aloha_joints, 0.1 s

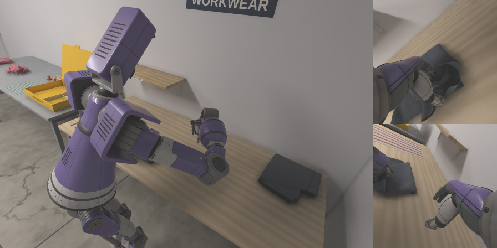R joints 72 41 -54 106 74 -69 -11, 477 -72 1001, 0 0 -100, 44 90 0, 60, tips 15 9 124, 21 84 126, 4 84 125, -13 85 122. L joints 15 40 -51 140 -10 -95 71, 272 128 846, -7 -1 -100, -97 -22 7, 61, tips 15 -9 124, 21 -84 125, 4 -84 125, -12 -85 122. Torso joints 490. Base. Camera -180 -687 1639, 58 62 -53, 76 -65 7
[0.262, 0.695, -0.889, 2.435, -0.179, -1.654, 1.246, 0.63, 0.015, -0.009, 0.124, 0.021, -0.084, 0.125, 0.004, -0.084, 0.125, -0.012, -0.085, 0.122, 1.259, 0.721, -0.947, 1.853, 1.283, -1.211, -0.190, 0.63, 0.015, 0.009, 0.124, 0.021, 0.084, 0.126, 0.004, 0.084, 0.125, -0.013, 0.085, 0.122, 0.490, 0.000, 0.000, 0.000]

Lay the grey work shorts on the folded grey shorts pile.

[0.261, 0.658, -0.896, 2.440, -0.177, -1.701, 1.247, 0.63, 0.015, -0.009, 0.124, 0.021, -0.085, 0.125, 0.004, -0.084, 0.125, -0.013, -0.085, 0.122, 1.259, 0.721, -0.947, 1.853, 1.283, -1.211, -0.190, 0.63, 0.015, 0.009, 0.124, 0.021, 0.085, 0.126, 0.004, 0.084, 0.125, -0.013, 0.085, 0.122, 0.490, 0.000, 0.000, 0.000]
